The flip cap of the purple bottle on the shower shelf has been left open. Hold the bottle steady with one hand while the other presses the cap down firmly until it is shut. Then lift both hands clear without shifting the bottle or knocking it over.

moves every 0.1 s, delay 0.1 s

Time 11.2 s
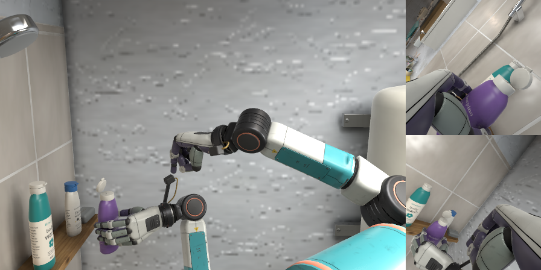C512 R485572467456586525431450552000t522545580i518550619m506537587r491532578l481532570e596578429 L444608476404512526525497597054t516488623i521418623m504420623r487417620l472421607e505675451

R480509511e480501495 L547505491500512500500
R481509511e479502495 L546505491500511500500t500463488m501513497r501506500l499501500e523514491
R482509510e480505497 L542505491500511500500e510512492
R486506507 L531504493500508500500e499508495
R491504505 L520502496500505500500e499503498
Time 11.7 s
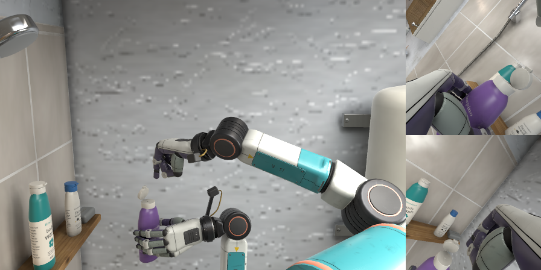C512 R474577474456586524431450552000t522545580i518550619m506537587r491532578l481532570e585580427 L470612472412512547547497588054t515488623i521418623m504420623r487416620l472420607e518684446

L510501499
hold
hold
hold
hold
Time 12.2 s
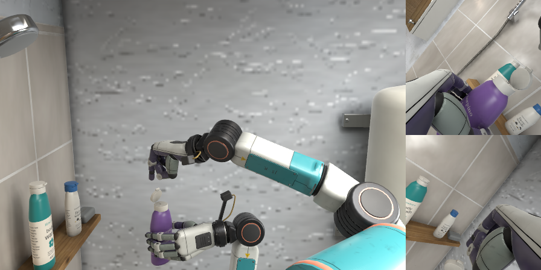C512 R472578475456586525431450552000t522545580i518550619m506537587r491532578l481532570e582581427 L475613471415512551551497586054t515488623i521418623m504420623r487416620l472420607e518685446

hold
hold
L500499499
hold
hold
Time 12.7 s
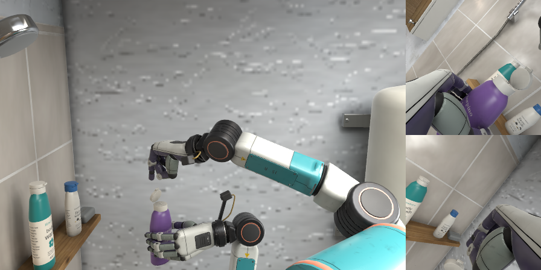C512 R472578475456586525431450552000t522545580i518550619m506537587r491532578l481532570e582581427 L475613471415512551551497586054t515488623i521418623m504420623r487416620l472420607e518685446

hold
hold
R501509499
R501517499
R506517496
R512514492
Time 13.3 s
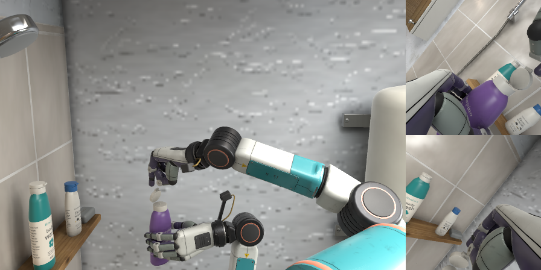C512 R472583475456586525431450552000t522545580i518550619m506537587r491532578l481532570e584581428 L475613471415512551551497586054t515488623i521418623m504420623r487416620l472420607e518685446

R514511489
R513510490
R509509493
R504509496
R501510499
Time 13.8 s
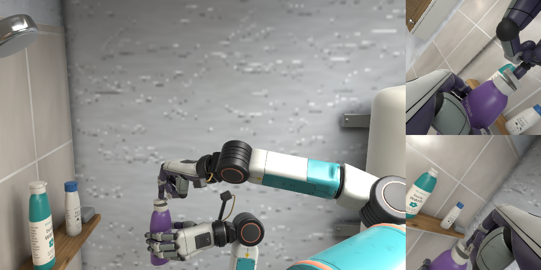C512 R478589471456586525431449552000t522545580i518550619m506537587r491532578l481532570e595578429 L475613471415512551551497586054t515488623i521418623m504420623r487416620l472420607e518685446

R500510500 L500499500
R500509499i500499500
R499506499 Lr501505499l501502500
R499499499
R499491498
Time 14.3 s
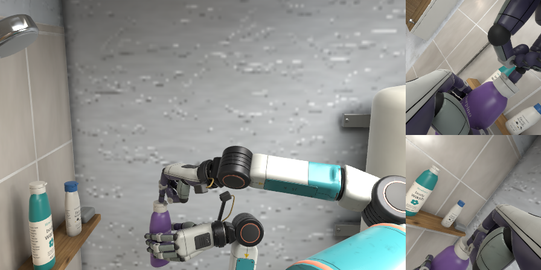C512 R478591471455586525432449552000t522545580i517552620m506537587r491532578l481532570e596578429 L475613471415512551551497586054t512488623i521418623m504419623r487415619l471419607e518685445

R500483498i500499500 Lt504464488r501506500l500499500
R501478498i500498499 Ll500505501
R502485498i500499500 Ll500499500
R501494498 Lr500506500l500501500
hold
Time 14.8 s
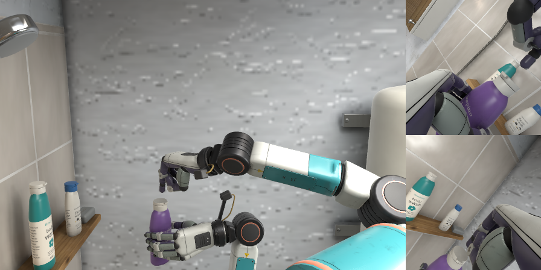C512 R478584470456586525431450552000t522545580i518549619m506537587r491532578l481532570e594578428 L475612471415512551551497586054t514488623i521418623m504419623r488416619l472418606e518685446

Ri500501500
R501499499 L499499499t503464488l500499500
R503493498 L491498500500498500500
R507487496 L481496502500495500500
R512483493 L468494505500492500500
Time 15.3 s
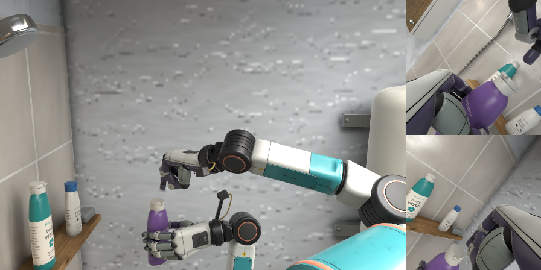C512 R479582470456586525431450552000t522545580i518550619m506537587r491532578l481532570e594578428 L472612471413512549549497587054t514488623i521418623m504419623r488416619l472417606e517684446

R516482491 L457493507500489499500t504464488l500502500
R519484491 L452493508500488499500
R520488490 L451493508500488500500
R520489490 L451492507500488500500
R520489489e519493493 L451492507500488500500i499522497l500505501
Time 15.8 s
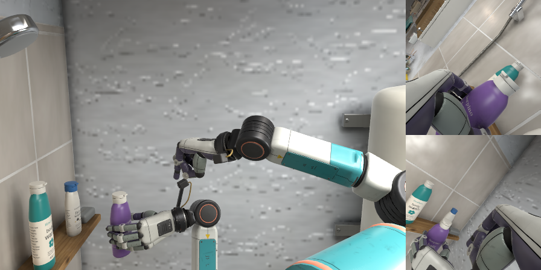C512 R489574465456586525431449552000t522545580i518550619m506537587r491532578l481532570e602574426 L447609475405512529528497596054t515488623i521418623m504419623r488416619l472419606e504677450

R520489489 L451492507500488500500e481476507
R520490489 L452493507500489500500e484474507
R517491491 L456496507500493500500
R512493494 L460499504500496500500
R505497496 L465502502
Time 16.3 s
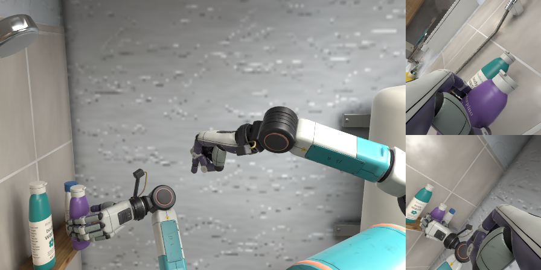C512 R499569460456586525431449552000t522545580i518550619m506537587r491532578l481532570e612571423 L420606479401513510509497600054t517488623i520418623m504420623r488417620l472421607e491664453

R501499498 L470504501
L481504501t500464488r500506500l502502501
L491503501
L497502500
L499501499t500464488l501500500
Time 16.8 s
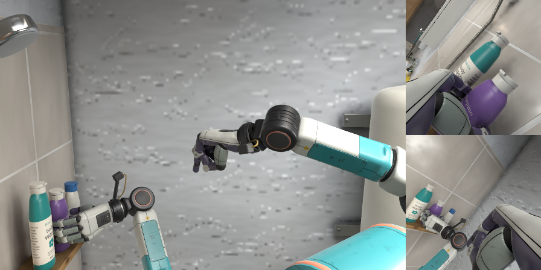C512 R499568460456586525431450552000t522545580i518550619m506537587r491532578l481532570e613571423 L408609480401513509509497600054t517488623i520418623m504420623r487417620l472421607e484662452

hold
hold
L501501500t499481496i500511500m500507499r500503500l500501500
Lt501500500i499500500m500501500r500501500
L500500499t500501500i500499500m500499500r500499500l499500500
Ll500499500
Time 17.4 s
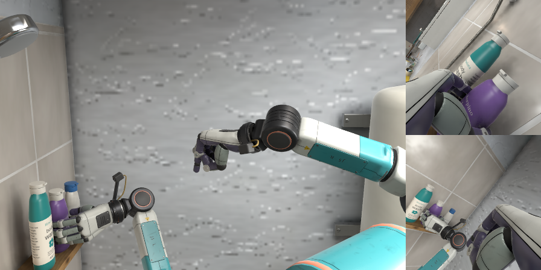C512 R500568460456586525431450552000t522545580i518550619m506537587r491532578l481532570e613571423 L408609480401513509509497600056t517489623i520417623m504419623r487416620l473420607e484662451

Lt500500499i500499500m500499500r500499500
Lm500499500r500498500l500498500
Lt500504500i500495500m500495500r500495500l500495499
Lt499507500i500493500m500492500r500492500l500491497
Lt499509499i501492499m500491499r500490500
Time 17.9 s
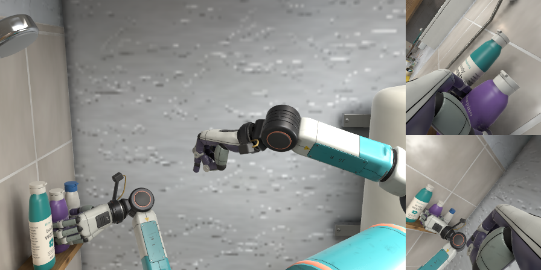C512 R500568460456586525431450552000t522545580i518550619m506537587r491532578l481532570e613571423 L408609480401513509509497600061t517491622i520415623m504417623r487414620l472418606e484662451

Lt499504499i501496499r500494500l500493497
Lm500495500r500498500
Lt499499500r500502500
L503499499
L507499498m500497500
